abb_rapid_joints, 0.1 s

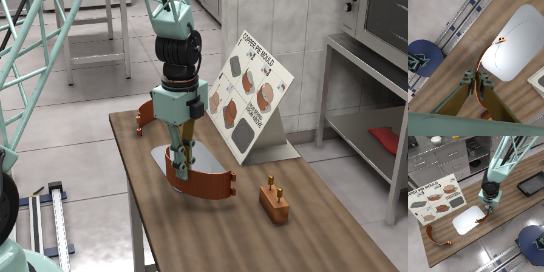R joints 51 41 120 -3 20 -77, 441 -510 94, -2 -1 -100, 49 -87 0, 3. Torso joints 232. Base. Camera -766 -81 908, 81 -33 -49, -38 -93 0
MoveAbsJ [50.6,40.9,119.7,-3.4,19.7,-76.5], vmax, fine, tool0;
g_MoveTo 3.0;
Set_torso [231.6];
Set_base [0.0,0.0,0.0];

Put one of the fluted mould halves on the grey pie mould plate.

MoveAbsJ [47.6,42.2,115.9,-0.7,21.3,-66.5], vmax, fine, tool0;
g_MoveTo 0.3;
Set_base [0.0,0.1,0.0];
